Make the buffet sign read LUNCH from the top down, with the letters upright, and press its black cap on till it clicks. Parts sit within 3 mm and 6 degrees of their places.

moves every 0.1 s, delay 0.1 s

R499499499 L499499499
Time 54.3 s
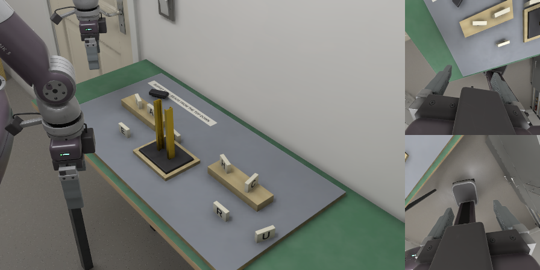C536 R439657419501600500516500401094e397546407 L418667565500600499517499401094e389558530

B503501505
R499500499 B509505518
B517510534
B525514549
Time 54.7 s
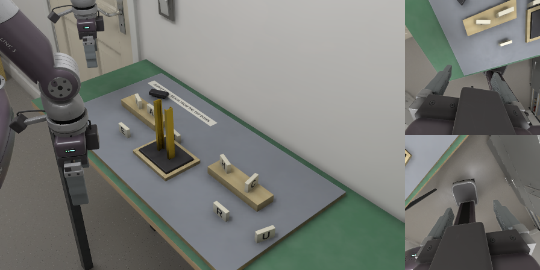C536 R442657423501600501520501402094e399546409 L415667568500600499520499402094e389558532

B530517559
B533519565
B533520565
B530518560
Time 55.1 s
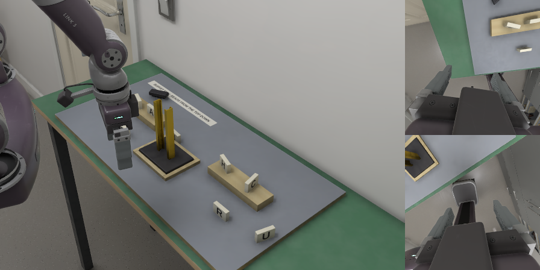C536 R457658450500600500537500407094e416546426 L405667588500600499538499407094e385558545

B525515551
B518510537
B510505520
hold
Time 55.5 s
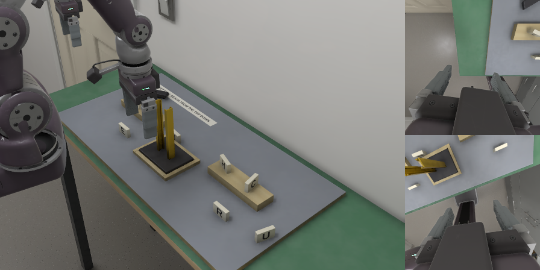C536 R464658472501600500550500413094e427546444 L393668602500600499550499413094e378558557

hold
hold
hold
hold
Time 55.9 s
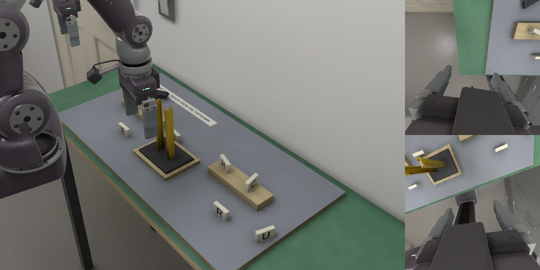C536 R464657471501600501550500413094e428546446 L392667601500600499550499414094e378558558

hold
hold
hold
hold
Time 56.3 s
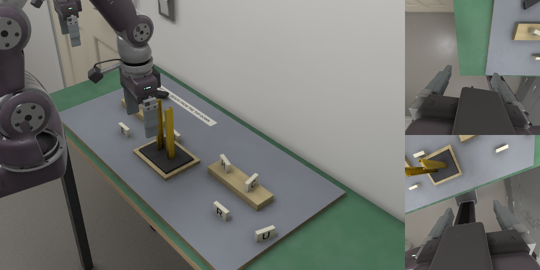C536 R464658472501600500550500413094e429546446 L393668602500600499550499414094e378558558

R506504501500494500460
R514510506500488500460
R525518511500480500460
R534524514500472500477
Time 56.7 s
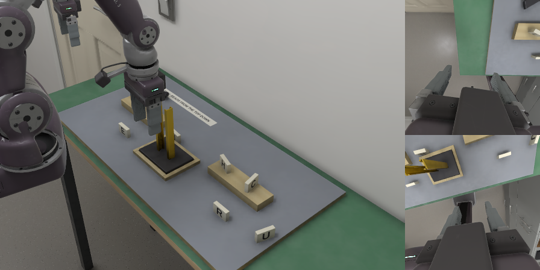C536 R468661474500600500561500421049e432548448 L392667601500600499550499414094e378558558

R539528516500466500500
R542531518501463500500
R543532518501462499500
R543532518501463499500
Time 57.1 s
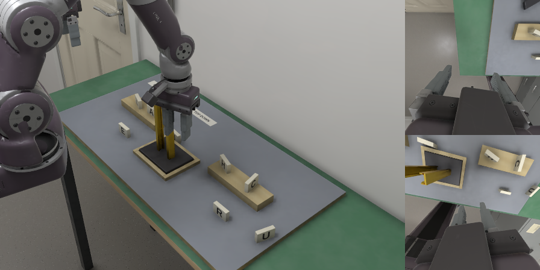C536 R486674482499600500592501461035e450558459 L393667601500600499550499414094e378558558

R541532517501464499500
R539530516501465499500
R534526514501470499500
R528522511501475499500
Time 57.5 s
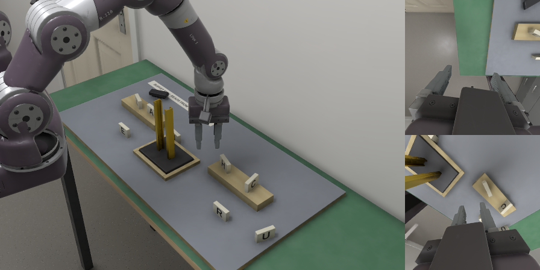C536 R503688490499600500599501514035e466574466 L393667601500600499550499414094e378558558

R521517508501481498500
R514512506501487498500
R508508503500493499500
R505505501
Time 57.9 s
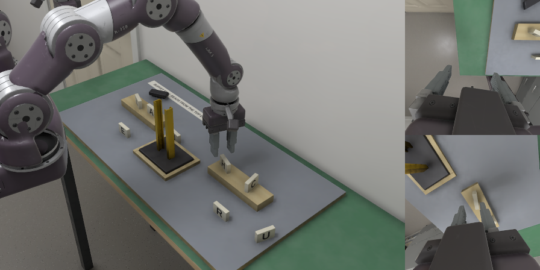C536 R511695494500600500593500537035e472584470 L393667601500600499550499414094e378558558

R503503500
hold
R500500499
hold
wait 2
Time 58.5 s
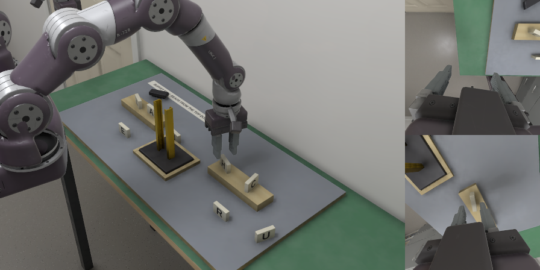C536 R512697494500600500592500539035e473587470 L393667601500600499550499414094e378558558

hold
hold
R499498498
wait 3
R501506499501501500500
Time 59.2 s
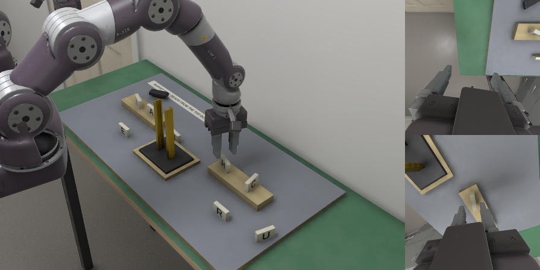C536 R512696494500600500592500539035e473586470 L393667601500600499550499414094e378558558

R502512499501502500500
R501514498
R500515499500501500489
R500512499
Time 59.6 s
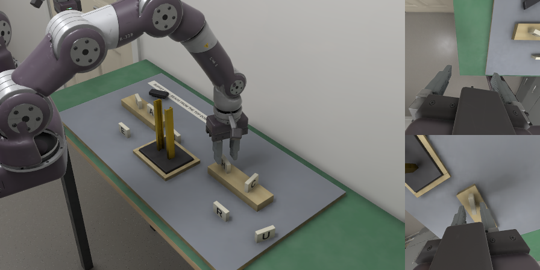C536 R513702494500600500593500537035e475590471 L393667601500600499550499414094e378558558

R499508499
R499503499
R499501499
hold
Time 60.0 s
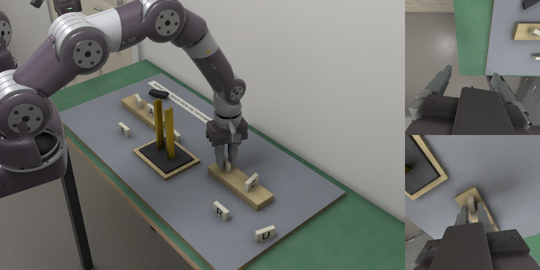C536 R513705494500600500593500537024e476593471 L393667601500600499550499414094e378558558

R500499499500500500476
hold
hold
hold
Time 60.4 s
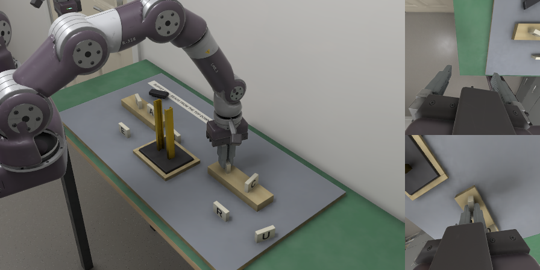C536 R513705494500600500593500537010e476593471 L393667601500600499550499414094e378558558

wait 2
R499490499
R498479499500499500500
R495464501500496500500
R491453503500494500500
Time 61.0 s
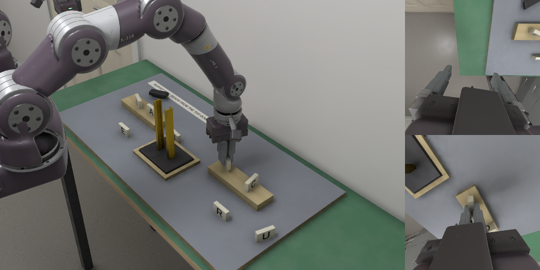C536 R513701494500600500593500537010e474590471 L393667601500600499550499414094e378558558

R482446506500492500500
R474445510500491500500
R466450514500491501500
R460456517500491501500
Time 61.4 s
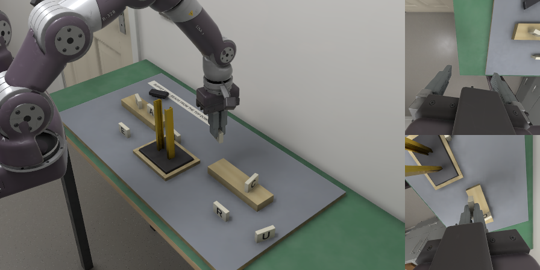C536 R506679497502600501588498547010e464573468 L393667601500600499550499414094e378558558

R455464519500491501500
R453473520500492501500
R457483518500493501500
R463491515500494501500
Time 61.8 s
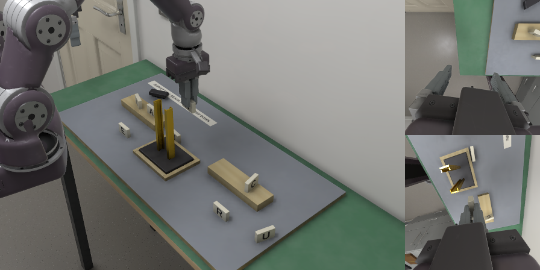C536 R487663505501600501581499558010e448560468 L393667601500600499550499414094e378558558

R472498511500495501500
R480502508500496501500
R488504505
R493504501
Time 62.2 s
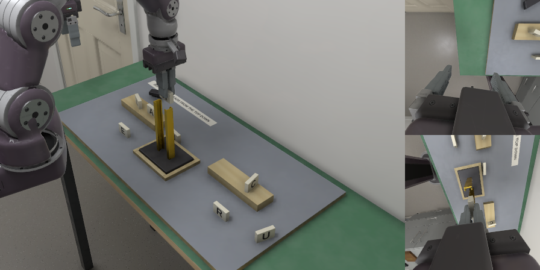C536 R474662511501600500577500564010e442558470 L393667602500600499550499414094e378558558

R496503499
R498502499
hold
hold
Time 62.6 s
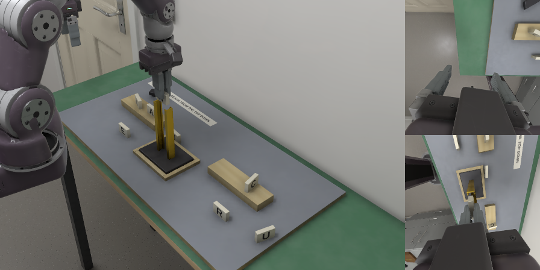C536 R472663512500600500576500565010e441559471 L393667601500600499550499414094e378558558

hold
R500501499
R500504500
R499506501500501500500
R499507500
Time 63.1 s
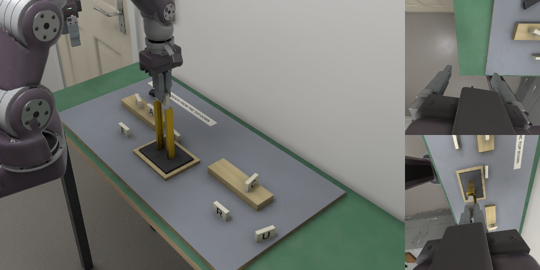C536 R472664512500600500576500565010e442559472 L393667601500600499550499414094e378558558

R500507499
R500505498
R499503499
hold
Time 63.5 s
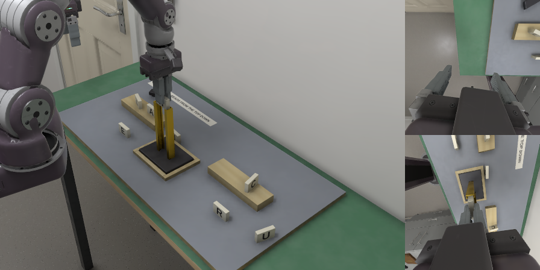C536 R472667512500600500577500564010e443561473 L393667601500600499550499414094e378558558

hold
hold
R499503499
R499509499
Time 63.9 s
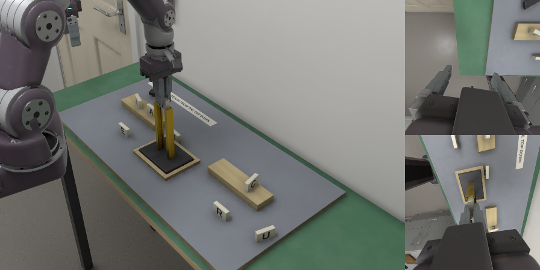C536 R472668512500600500577500564010e443561473 L393667601500600499550499414094e378558558

R499517499
R500525500
R499529500
R499530500
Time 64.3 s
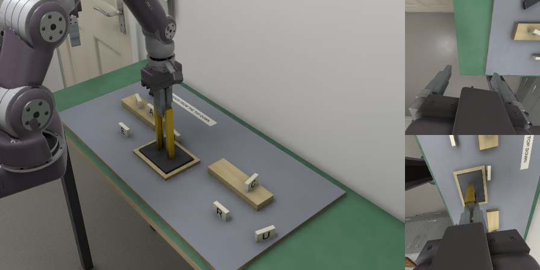C536 R472677512500600500577500564010e445565477 L393667601500600499550499414094e378558558

R499528500
R499523499
R499516499
R499510499
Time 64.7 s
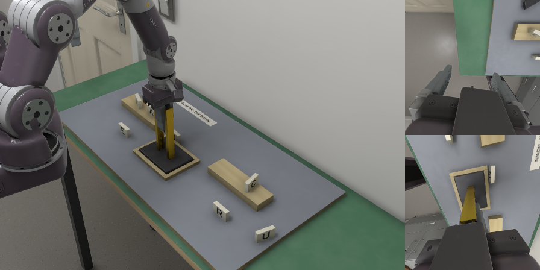C536 R472689512500600500577500564010e449573481 L393667601500600499550499414094e378558558

R499505499501500500510
hold
R499499499500500500500
R500499499
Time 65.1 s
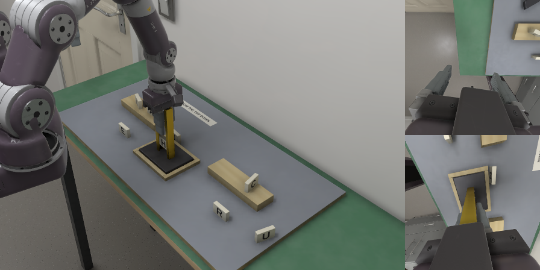C536 R472691512500600500577500564020e450575483 L393667601500600499550499414094e378558558

hold
hold
hold
R499490498500500500514
R499478498
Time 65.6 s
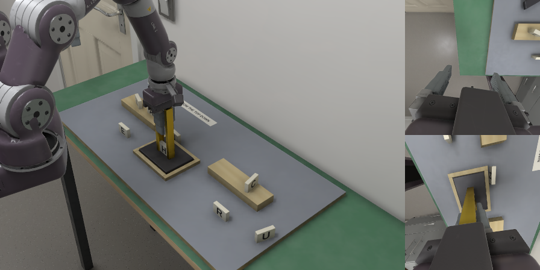C536 R472691512500600500577500564020e450575483 L393667601500600499550499414094e378558558

R500465499
R500456499
R500454498
R502459496500501500500
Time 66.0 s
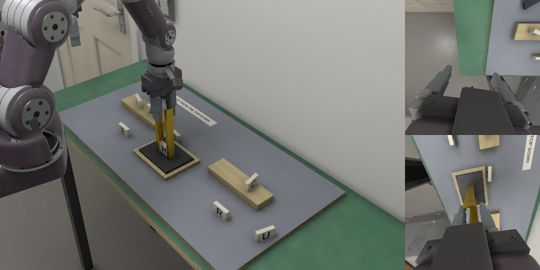C536 R472680512500600500577499564034e446566477 L393667602500600499550499414094e378558558

R514474489500507500500
R527490481499514500500
R539503473499523500500
R546512468500530500500
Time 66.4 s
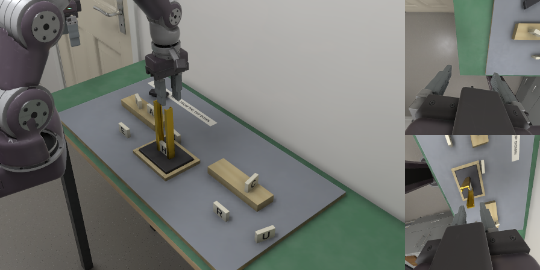C536 R478666508501600500583499555034e445560470 L392667601500600499550499414094e378558558

R549518466500532500500
R548521465500533500500
R547523466500534499500
R546526467499534499500
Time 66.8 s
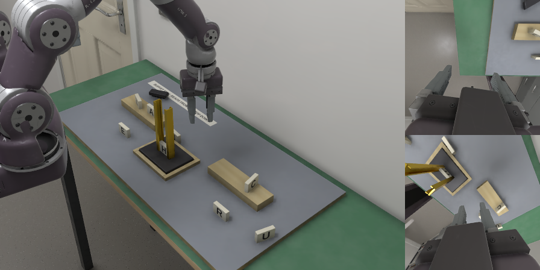C536 R499673495499600501599501512034e459567466 L393667601500600499550499414094e378558558

R545528468499532499500
R542528470499530499500
R535527475500527498500
R526524480500522498500
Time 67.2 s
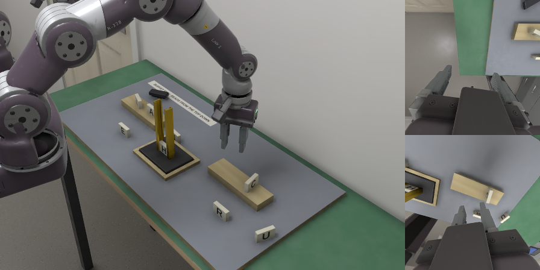C536 R519684482499600500593501464034e473580461 L393667601500600499550499414094e378558558

R518520486499517499500
R511516492499512499500
R506511496500506499500
R502507498
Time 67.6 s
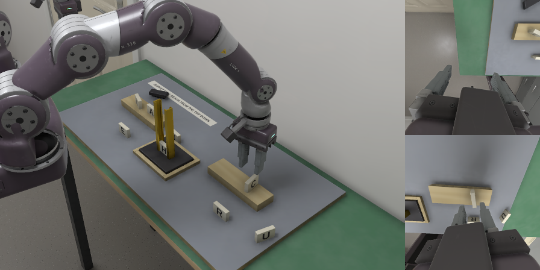C536 R528694475499600500580500440034e480589458 L393667601500600499550499414094e378558558

R500504499
R500502499
R500501499
hold
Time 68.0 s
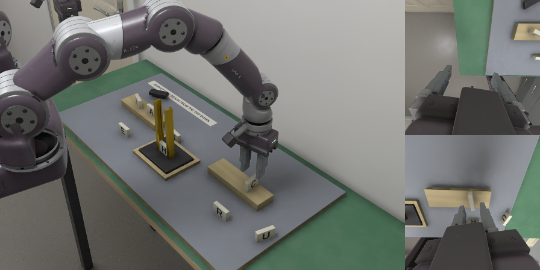C536 R529696475500600500579500439034e481591458 L393667601500600499550499414094e378558558

hold
hold
R498505500
R497512500
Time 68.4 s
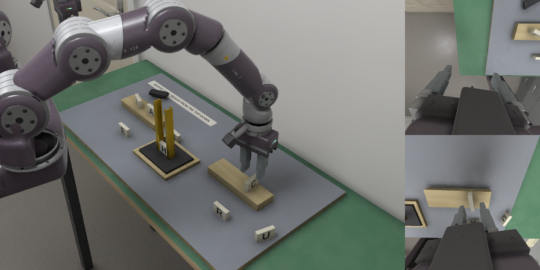C536 R529697475500600500580500439034e481592458 L393667601500600499550499414094e378558558

R498515500
R499515499500501500489
R499512499
R499509499
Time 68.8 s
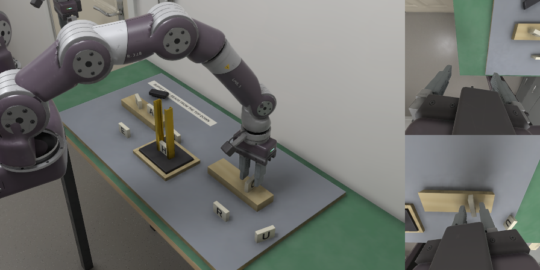C536 R529703475500600500579500439032e483596459 L393667601500600499550499414094e378558558

hold
hold
R499499499501500499477
hold
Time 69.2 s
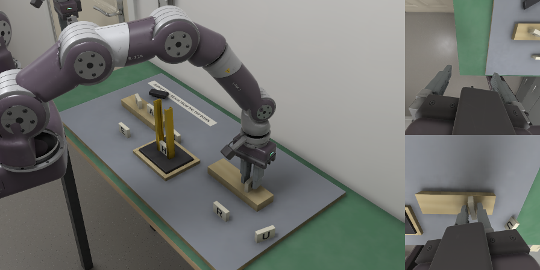C536 R529705475500600500579500439011e483598459 L393667601500600499550499414094e378558558

R499500499500500500500
hold
hold
hold
R498490501500499500500
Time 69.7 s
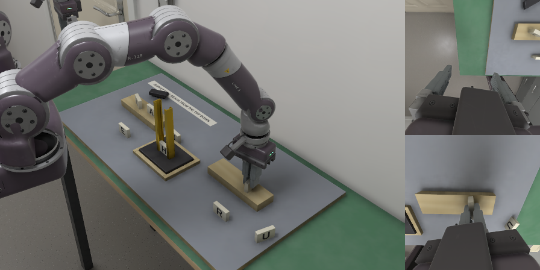C536 R529705475500600500579500439010e483598459 L393667601500600499550499414094e378558558

R494480503500497500500
R484469510500488500500
R473462517500479500500
R465458522500473501500
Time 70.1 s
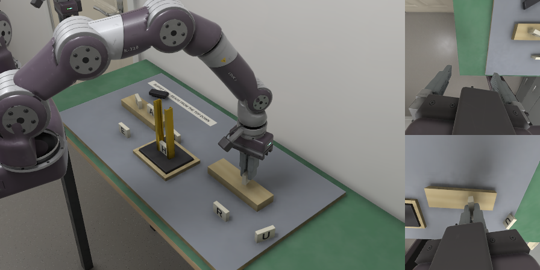C536 R526698478501600500584499446010e480590460 L393667601500600499550499414094e378558558

R460458525500470501500
R458460527500469501500
R457461528500469501500
R456463528500469501500
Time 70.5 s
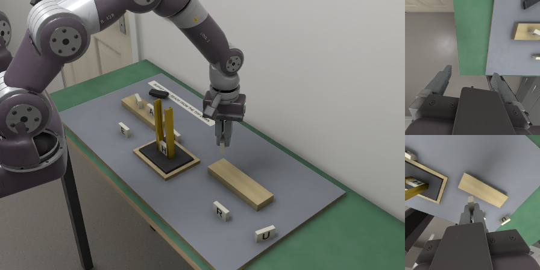C536 R509680488501600500599499486010e466573464 L392667601500600499550499414094e378558558

R455465528500469502500
R454468529500469502500
R455473529500471501500
R460481526501475501500
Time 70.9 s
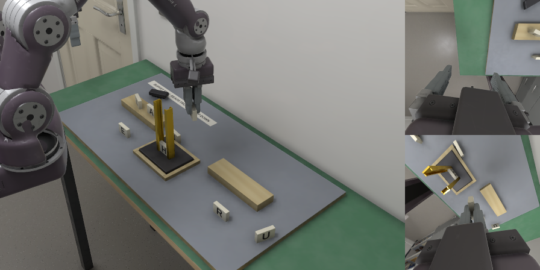C536 R489665501501600500595499532010e450561467 L393667601500600499550499414094e378558558

R466489522501479501500
R475500515500484501500
R484508509500489501500
R492508504501494501500
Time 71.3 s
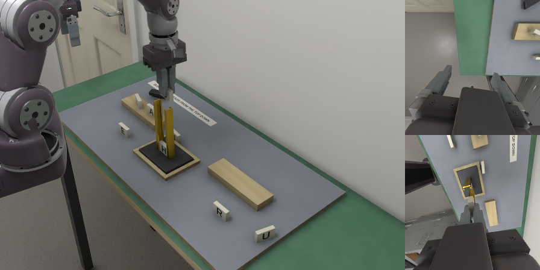C536 R474661511501600500580500560010e441558469 L392667602500600499550499414094e378558558

R497506501
R499504499
R499502499
hold
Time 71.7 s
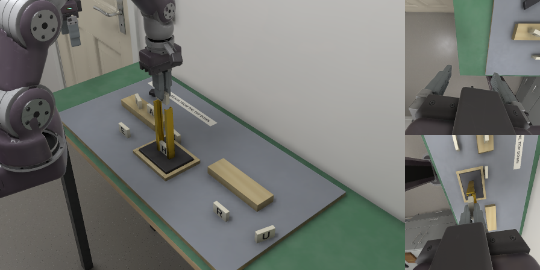C536 R472664512500600500577500564010e441559471 L393667601500600499550499414094e378558558

R500500499
R500500498500499500500
R500499498
hold
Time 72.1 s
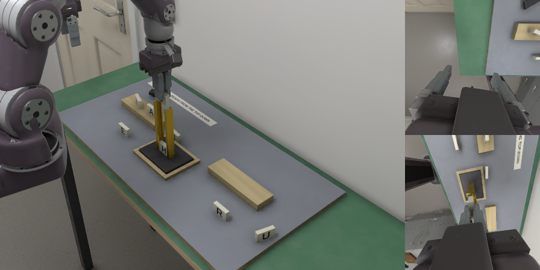C536 R472664512500600500576500564010e441560471 L393667601500600499550499414094e378558558

hold
R499500499
R499503499
R500507499500501499500
R500510498
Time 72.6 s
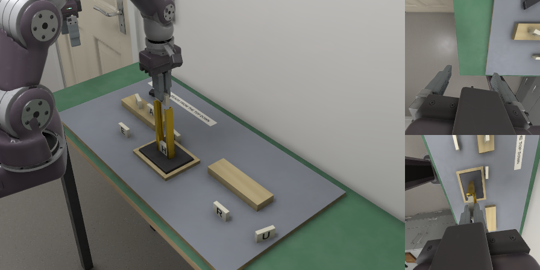C536 R472665512500600500576500565010e442560472 L393667601500600499550499414094e378558558

R500512498
R500518498
R500526499
R500532499
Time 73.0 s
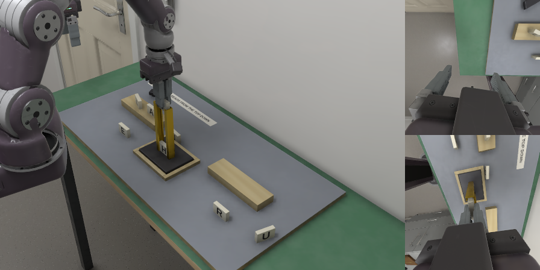C536 R472671512500600500577500564010e443563474 L393667601500600499550499414094e378558558

R499533499
R499529498
R500524498
R500517498
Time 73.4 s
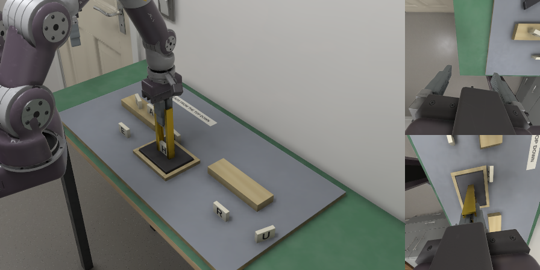C536 R472685512500600500577500564010e448571480 L393667602500600499550499414094e378558558

R499510499500500500510
hold
hold
R500499498
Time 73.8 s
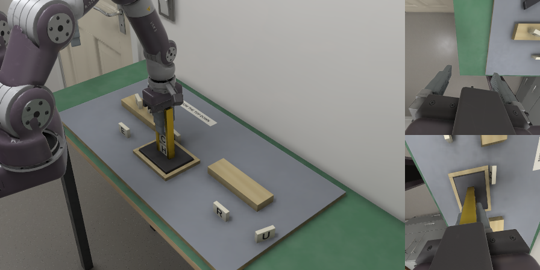C536 R472691512500600499577500564020e449575482 L393667601500600499550499414094e378558558

hold
hold
hold
R499490499501499500514 L507501493500504500460
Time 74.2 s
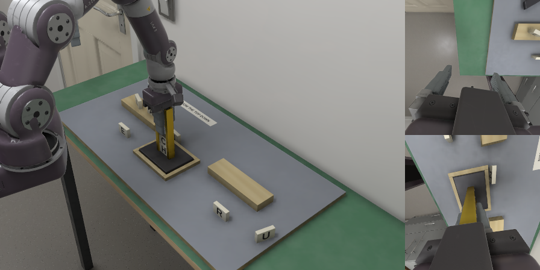C536 R472691512500600500577500564020e449575482 L393667601500600499550499414094e378558558

R499479499 L516504485500508500460
R500465498500500500500 L527508476500513501460
R500456498 L536511469499518501474
R501454498 L543513463499522500500
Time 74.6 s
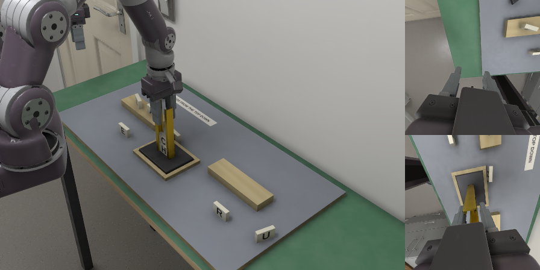C536 R472680512501600500577499564034e447569478 L402670594499600499537499407038e382558556

R502459495500501500500 L547515461499523500500
R511475484500508500500 L547516460498524500500
R522492472499515501500 L548516459498524500500
R531505461500523501500 L549516459498524500500
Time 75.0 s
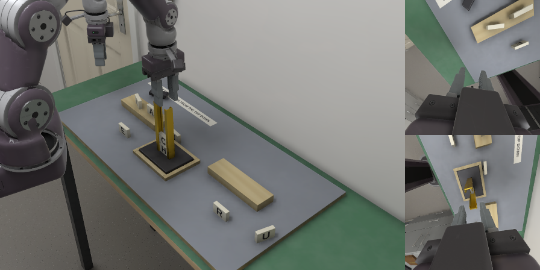C536 R476666508501600501582499558034e443560470 L421678578496600497502498400035e395561552

R535513455500530500500 L548516459498524500500
R536517453499533500500 L548516459498524499500
R536519453499533500500 L548517460497524499500
R536520453500533499500 L547518460497524499500
